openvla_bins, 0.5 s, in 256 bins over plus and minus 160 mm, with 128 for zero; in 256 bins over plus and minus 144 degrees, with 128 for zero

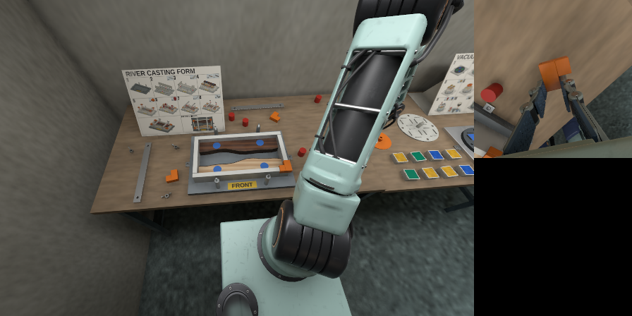R 425 4 751, 1 53 85, 87 41 -27, 26. Base. Head -5 58. Camera 1552, 0 -53 -85

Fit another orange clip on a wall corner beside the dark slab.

40 74 133 128 139 146 0 128 128 128 128 128
